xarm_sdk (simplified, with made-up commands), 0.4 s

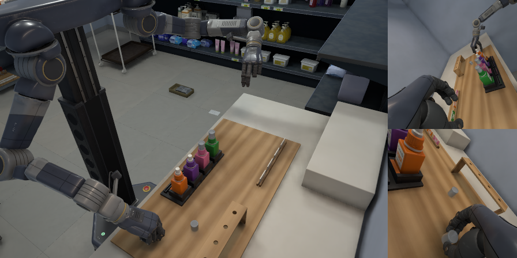R 462 -286 30, 0 0 -100, 87 50 0, 16, tips 16 33 123, 23 64 125, 6 64 125, -10 40 63, -21 39 57. L 465 354 231, 12 -31 -94, -33 88 -34, 33, tips 15 -23 124, 23 -71 125, 7 -71 125, -10 -40 66, -21 -39 60. Base. Camera 859 -578 803, -45 63 -63, 84 55 -5
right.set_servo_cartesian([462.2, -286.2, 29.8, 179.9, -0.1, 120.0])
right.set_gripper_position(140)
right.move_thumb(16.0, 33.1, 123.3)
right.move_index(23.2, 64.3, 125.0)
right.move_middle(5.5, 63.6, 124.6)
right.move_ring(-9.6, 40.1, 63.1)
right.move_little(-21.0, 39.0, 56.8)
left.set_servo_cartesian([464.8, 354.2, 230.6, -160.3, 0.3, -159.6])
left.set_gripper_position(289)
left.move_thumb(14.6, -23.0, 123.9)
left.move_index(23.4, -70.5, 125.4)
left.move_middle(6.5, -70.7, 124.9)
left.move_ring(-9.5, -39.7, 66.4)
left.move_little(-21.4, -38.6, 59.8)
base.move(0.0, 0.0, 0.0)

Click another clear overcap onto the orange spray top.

right.set_servo_cartesian([461.8, -274.3, 96.1, 179.9, 0.0, 127.2])
right.set_gripper_position(10)
right.move_thumb(15.9, 48.0, 118.3)
right.move_index(22.7, 54.9, 122.9)
right.move_middle(5.4, 54.4, 121.2)
right.move_ring(-9.5, 40.1, 58.2)
right.move_little(-20.6, 39.3, 54.0)
left.move_thumb(14.7, -23.0, 123.9)
left.move_index(23.3, -70.5, 125.4)
left.move_ring(-9.6, -39.8, 66.5)
left.move_little(-21.2, -38.6, 59.8)
base.move(0.0, 0.1, 0.0)
